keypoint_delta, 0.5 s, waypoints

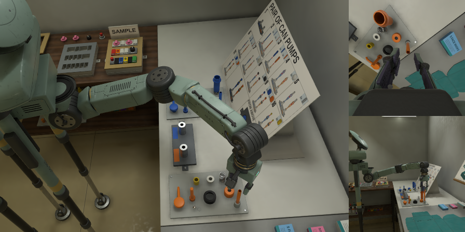R 142 898 456, -1 100 0, 79 1 -62, 36. Base. Camera 1053, -5 77 64, 100 7 0

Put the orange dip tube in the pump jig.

R504566500501500499501499499
